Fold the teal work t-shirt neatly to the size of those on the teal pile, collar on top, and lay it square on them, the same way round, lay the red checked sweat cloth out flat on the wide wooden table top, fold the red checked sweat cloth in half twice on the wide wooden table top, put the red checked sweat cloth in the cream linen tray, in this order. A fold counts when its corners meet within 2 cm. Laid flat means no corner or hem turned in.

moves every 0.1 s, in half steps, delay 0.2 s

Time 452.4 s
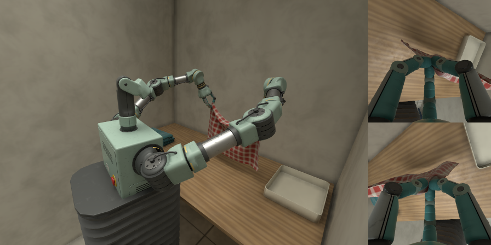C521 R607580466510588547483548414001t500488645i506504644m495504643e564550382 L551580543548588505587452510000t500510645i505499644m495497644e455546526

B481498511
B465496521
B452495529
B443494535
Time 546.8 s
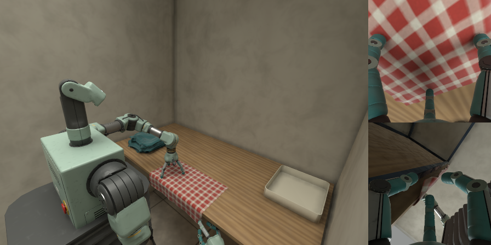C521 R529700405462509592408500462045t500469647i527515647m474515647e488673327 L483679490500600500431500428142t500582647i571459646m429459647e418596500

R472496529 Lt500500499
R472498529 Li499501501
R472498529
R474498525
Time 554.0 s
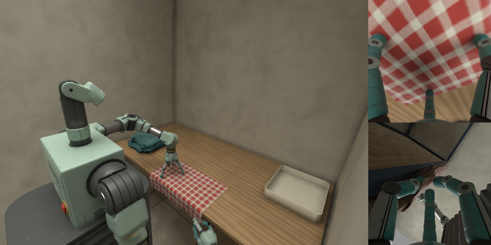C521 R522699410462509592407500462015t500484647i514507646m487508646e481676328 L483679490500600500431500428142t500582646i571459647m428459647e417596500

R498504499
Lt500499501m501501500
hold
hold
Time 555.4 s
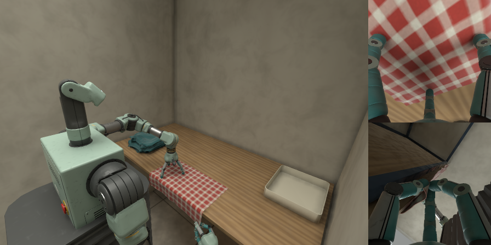C521 R523701408462509592408500462000t500490644i505504642m494504643e482675329 L483679490500600500431500428142t500582647i571459646m429459647e418596500

R498498499498516519500t500504498i498498499m503497498
R497498497497520526500t500502499i500499500m501498500 Lm502500500
R496498499496524530500t500501500i502500501m500499501
R496498499497528536500t500501500i503501502m499500501 Lt500500501
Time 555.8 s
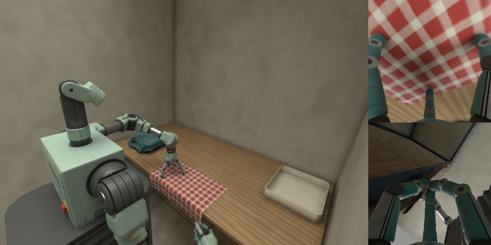C521 R523701408466507594406493467000t500490645i505504643m494504643e480676328 L483679490500600500431500428142t500582646i571459646m429459647e418596500

R496498499495530537500t500501500m499500501
R496498499497532539500
R496498499495532537500i501500501m499500501
R497498500497532539500 Lm501501501
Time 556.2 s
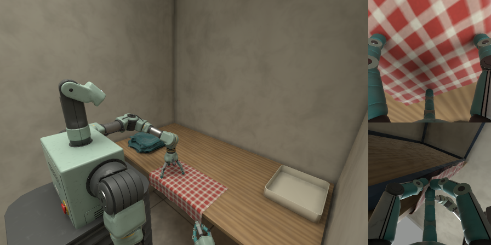C521 R523701408480504598405475481003t500489646i508505645m493505645e472677327 L483679490500600500431500428142t500582647i571459646m429459646e417596500

R497498500495530537500i501500501m499500500
R497498500497530539500e437504511
R496498499495530537500
R496498499497532539500t500500501
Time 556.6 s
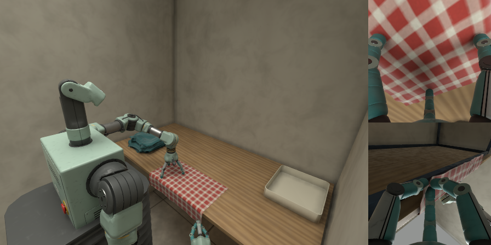C521 R523701408497503600412453499005t500489646i509505646m492506646e461678327 L483679490500600500431500428142t500582647i571459646m429459647e418596500

R496498499495532537500e449494487 Lm500501500
R497496500495532537500e460490473
R497496500497528536500t500501499e469488465 Li499499501
R497496500498526532500
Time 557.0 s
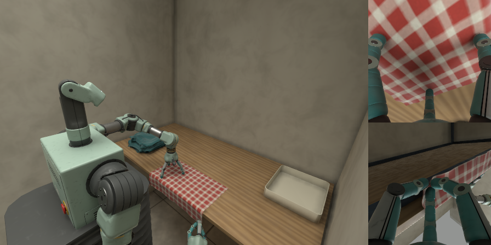C521 R523702408514507599425435515006t500489647i509505646m491507646e451678328 L483679490500600500431500428142t500582647i571459646m429459647e418596500

R498496499499522527500
R498498499499518520500e481496492
R498496499499512514500
R497498500 Li499500500
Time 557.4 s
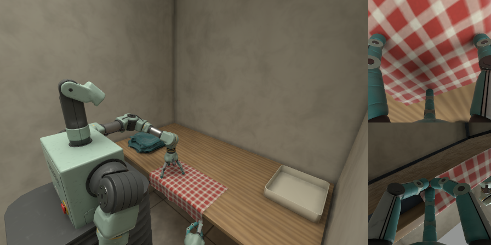C521 R523702408527512595443422526005t500490646i509505646m491506646e445676324 L483679490500600500431500428142t500582647i571459647m429459647e418596500

Lt500499499
hold
hold
Li498500500
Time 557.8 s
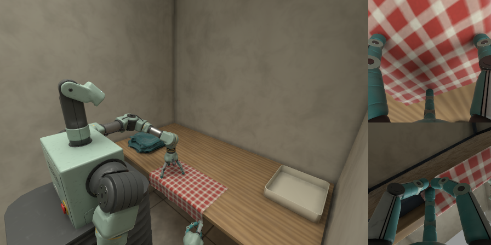C521 R523701408531515594449419530005t500490646i509505646m491506646e443676323 L483679490500600500431500428142t500582647i571459647m429459647e418597500

Lt500501501m500500501
hold
hold
hold
Li499501501m501501500
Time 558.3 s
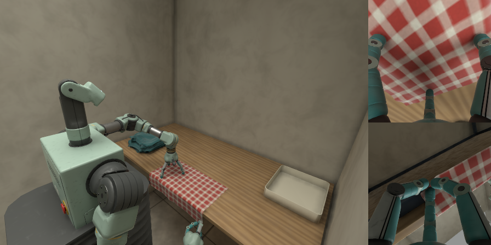C521 R523701408531515594449419530005t500490646i509505646m491506646e443676323 L483679490500600500431500428142t500582646i571459646m428459647e418596500

Rm500499500 Lm502501500
Rt500499500i501501500m499499500 Lt500499500
Rt500497500i502502500m497500500
Rt500496500i504502500m496501500
Rm497502501
Rm498501501
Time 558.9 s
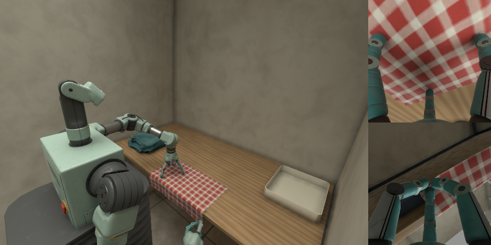C521 R523701408531515594449419530007t500488646i510506646m490506646e443676323 L483679490500600500431500428142t500582646i571459647m429459647e418596500

Rt500497500i503502500m497502500
Rm498501500
Rt500496500i503502500m497502500
hold
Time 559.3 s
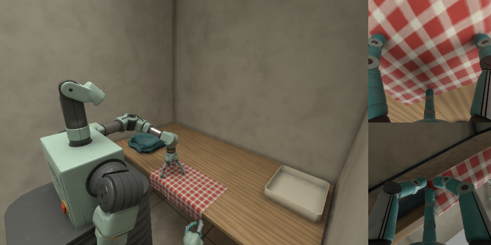C521 R523701408531515594449419530014t500485646i513508646m487508647e443676323 L483679490500600500431500428142t500582646i571459647m429459646e418597500

Rt500497500i502501500m497501500
R498498496m498501500 Lt500498500
R496498492t500498500i502501500m498501500
R493498484
R492498478t500498500i502501500m498501500 Lt500499501
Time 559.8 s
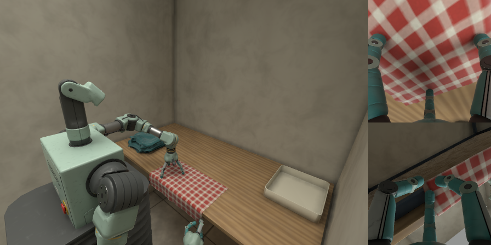C521 R523701408531515594449419530023t500480646i517510646m483510646e443676323 L483679490500600500431500428142t500582646i571459647m429459646e418597500

R491496472 Lt500500501
R491496470t500498500i502501500m498501500
R490492468 Li499500500
R490490468t500498500i502501500m498501500
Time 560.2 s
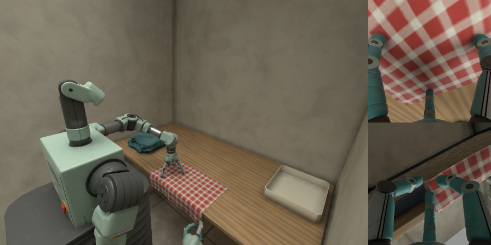C521 R522701405531515594449419530027t500478646i519511646m481511646e442675320 L483679490500600500431500428142t500581647i571459647m429459646e417596500

R490488471
R491488472t500498500i502501500m498501500
R493488477
R494490482
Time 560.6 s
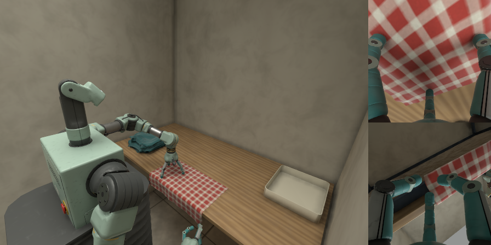C521 R521700400531515594449419530031t500476646i520512646m480512646e440674316 L483679490500600500431500428142t500581647i571459646m429459646e418597500

R498492490 Li499500501
Lt500501500
hold
R498498499
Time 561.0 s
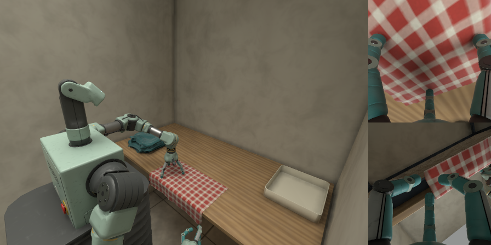C521 R520699397531515594449419530034t500475646i522512646m478512647e439673314 L483679490500600500431500428142t500581647i571459646m429459646e418597500

hold
Lt500499499
hold
R498496499500500503500t500497500i503502500m497502500
R500492497498498506500
R500486497496496512500t500495500i504503500m496503500 Lt500500501i499500500
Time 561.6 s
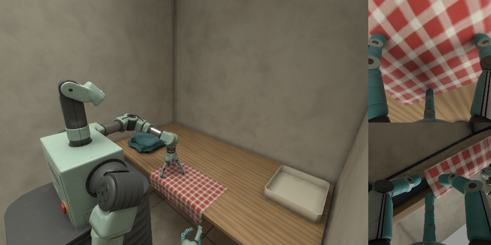C521 R520699397531515594449419530034t500475646i522512646m478512647e439673314 L483679490500600500431500428142t500582646i571459647m429459646e417597500

R501478496493494518500m497502500
R502472494492494522500t500495500i504502500m496502500
R502468494489492527500
R503462493486492533500t500496500i505502500m496502500
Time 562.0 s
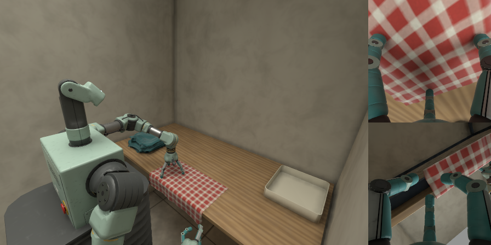C521 R520697397529518594453417530044t500470646i526515646m474515647e441672310 L483679490500600500431500428142t500582647i571459647m429459646e417597500

R503456493483490537500
R505452494480492540500t500495500i504503500m495503500
R507448498477492541500
R509448502476494540500t500495500i504503500m495503500e611470464
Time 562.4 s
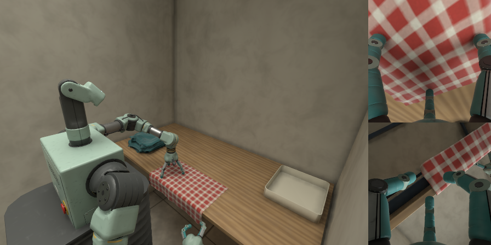C521 R520692396520529593467412535053t500465646i530517646m470517647e451668299 L483679490500600500431500428142t500582647i571459647m429459646e418597500

R509448508474496538500e617470476 Lm501501501
R511450512473498537500t500495500i505502500m496502500e620470489
R512450517472500534500
R514452521471502533500t500495500i505502500m496503500 Lm502501501
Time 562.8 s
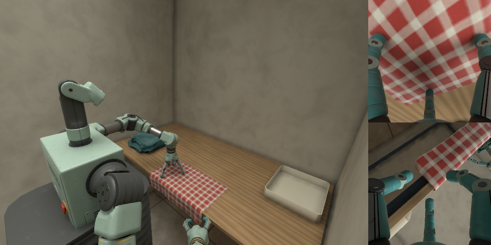C521 R521684396508545589486412546064t500460646i534520646m465520647e469663291 L483679490500600500431500428142t500582647i571459647m429459647e418597500

R513454526472506529500
R513456529471506526500t500495500i504503500m495503500
R512458533471508523500
R514458537471510520500t500495500i504503500m495502500 Lt500499500
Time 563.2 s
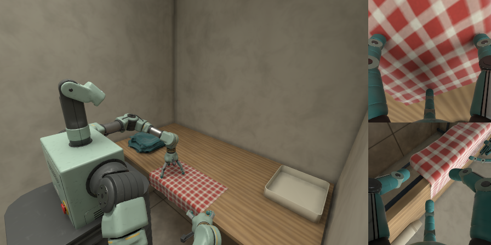C521 R523677399498559580503420559074t500455646i539522646m462523647e490657292 L483679490500600500431500428142t500582647i571459647m429459647e418596500

R513462541469512519500
R513464541470512514500t500495500i505503500m496502500
R510468544470514512500m497502500e593464586
R509468546471514510500t500495500i505503500m496503500e581468594
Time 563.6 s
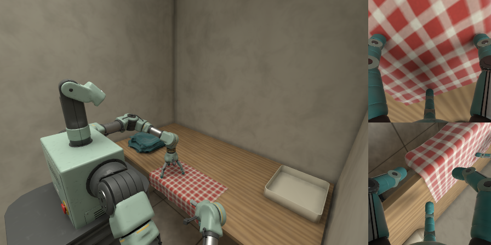C521 R526671404494571570516432571084t500449646i543525646m457525647e510649299 L483679490500600500431500428142t500582647i571459647m429459647e418596500

R507472549472516509500
R505474551472516506500t500496500i504502500m495503500 Lm502500500
R501478552472516506500
R498480553473516504500t500495500i504502500m495503500
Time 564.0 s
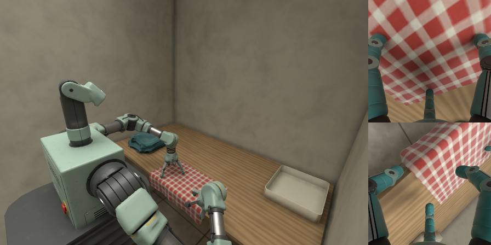C521 R528667412494582557526446580095t500444646i548528646m453528647e525643313 L483679490500600500431500428142t500582646i571459647m429459647e417596500

R498482553475518503500
R496486553473518501500t500495500i505503500m496502500
R496490553474518500500
R493494553474518500500t500496500i504502500m496502500 Lm501501501
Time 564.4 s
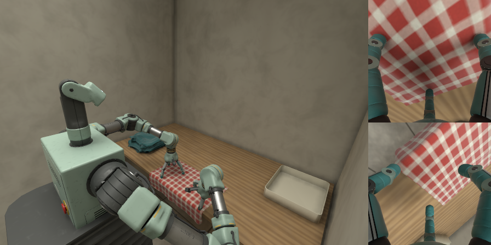C521 R529664420496590544536460585105t500439646i552530646m448531647e534638329 L483679490500600500431500428142t500582646i571459647m430459646e417596500

R492498551477520500500t500497500i503502500
R492500551477520500500t500496500i504502500m496502500
R491506549477520500500t500496500i504502500m497502500
R489510548477518500500t500496500i504502500m496502500e495482589 Li500501500
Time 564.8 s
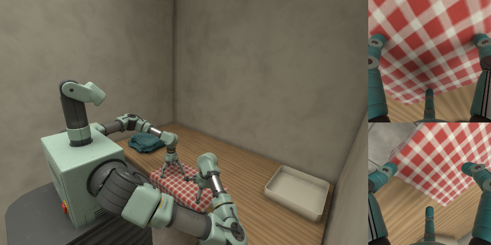C521 R528663429500595530545473585114t500435646i556532647m444533647e539632346 L483679490500600500431500428142t500582646i571459647m429459647e417596500

R489516545479518501500t500496500i503502500m496502500
R489518542480518502500t500496500i504502500m496503500 Lm500501500
R491522539480518502500t500496500i504502500m496502500
R491524536482518503500t500496500i504503500m496502500
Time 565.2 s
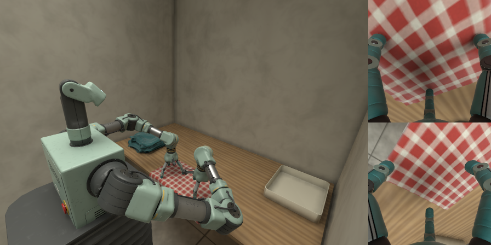C521 R527665436502598517554484582124t500430646i561535647m439535647e539628360 L483679490500600500431500428142t500582646i571459646m429459647e417596500

R492524532483516502500t500496500i503502500m497502500
R491522526487514503500t500496500i504502500m496502500
R492518522490512502500t500497500m497502500
R493516518493510502500t500496500i504502500m496502500 Li499500500
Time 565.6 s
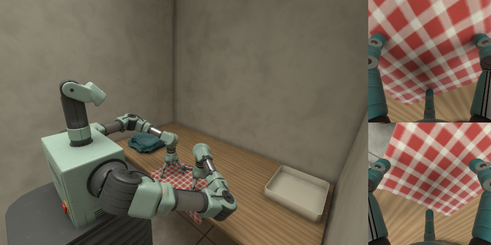C521 R526670443501600506563495577136t500424646i566538647m434538647e537626371 L483679490500600500431500428142t500582646i571459646m429459647e417596500

R496512515494508501500
R497508510497506500500t500498500
R497508503
R497508500
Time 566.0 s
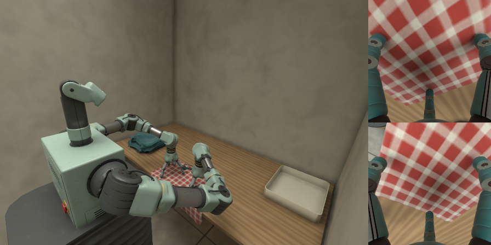C521 R525673446500600501568500573142t500419646i571541646m429541647e534626377 L483679490500600500431500428142t500582646i571459646m429459647e417596500

R498512499 Li499500501
R498516499 Lt500499501
R498518499 Lm500500501
R498518499
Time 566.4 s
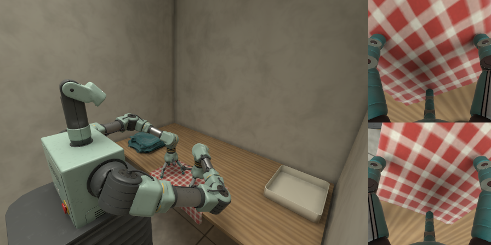C521 R525675447500600500569500572142t500418646i571541646m429541647e534627378 L483679490500600500431500428142t500582646i571459646m429459646e417596500

R498514499e486520504
R498510499
Lm501501500
hold
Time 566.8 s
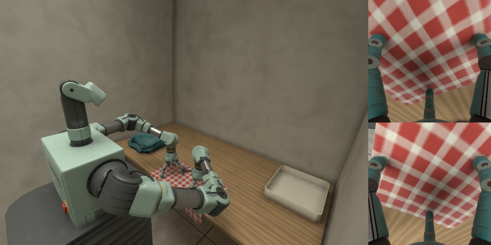C521 R525679447500600500569500572142t500418646i571541646m429541647e532630377 L483679490500600500431500428142t500582647i571459647m428459647e417596500

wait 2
Rm501501500 Lt500500499
R500500500 L500500500
R503500503 L503500503
R505500507 L505500507
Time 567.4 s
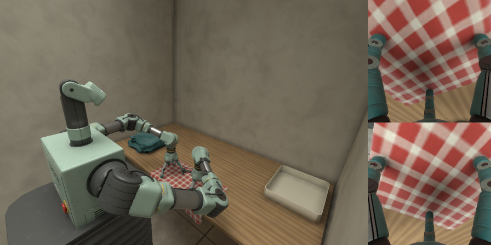C521 R525679447500600500569500572142t500418646i571541646m429541647e532631377 L483679490500600500431500428142t500582647i571459647m428459647e417596500

R508498509t500500501i500501500m501500500 L508500509
R511498512 L510500510m502500500
R514498514 L513500513
R515500517 L515500517
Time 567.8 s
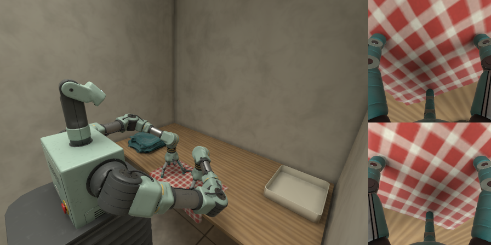C521 R526679448500600500569500572142t500417646i572541646m429541647e531631378 L484679491500600500431500428142t500582646i571459647m428460647e418597500

R516500518t500502501 L516500518
R518500519 L518500519
R520498519i499500500 L519500521
R522498520t500502500i499500501 L519500521
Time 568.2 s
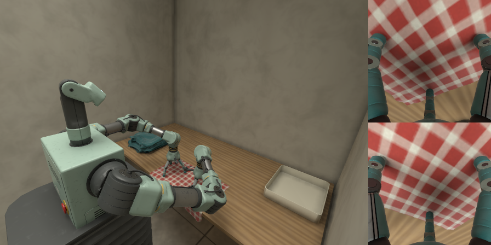C521 R529679451500600500569500572142t500417647i572541646m429541646e530630381 L487679494500600500431500428142t500582646i571459647m430460646e420597499

R519500521t500503500i499500501 L519500521m500499500
R519500521 L518500519i499499500
R519500521 L518500519m500499501
R519500521i498500500 L519500521
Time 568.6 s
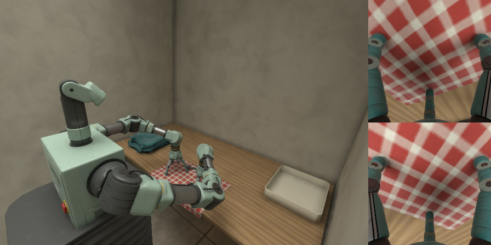C521 R532679454500600500569500572142t500419647i572541647m429541646e529629384 L490679497500600500431500428142t500582646i571459647m429459646e422598498

R519500521 L519500521t500500501
R521500522t500500501 L519500521m502500501
R519498521t500500501i499500500 L519500521
R519498521t500500501 L519500521
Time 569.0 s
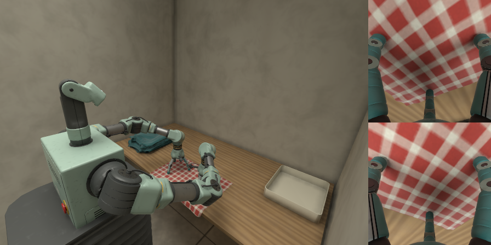C521 R536679458500600500569500572142t500419647i571541647m429541646e528628388 L494679501500600500431500428142t500583646i571459646m428459647e426599496

R520500519t500501500 L519500521m502500500
R519500521 L519500521
R519500521 L518500519t500498500m502500500
R516500518t500501500 L516500518
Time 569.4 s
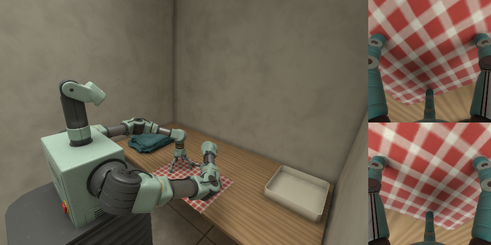C521 R539679462500600500569500572142t500418647i570541647m429541646e526626392 L497679505500600500431500428142t500583647i571459646m429459647e429600493

R516498515m501500501 L513500516
R514498511 L513500513
R510498510 L510500510
R507500508i500500501 L508500506
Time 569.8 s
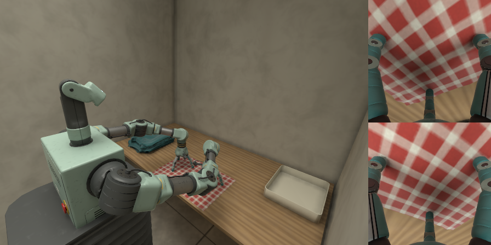C521 R543679465500600500569500572142t500418646i571541646m429541647e524623396 L500679508500600500431500428142t500581646i571459646m429459647e434602490

R505500504 L505500504
R503500503 L502500501
Ri499500500 L500500500m501499500
Lt500500501
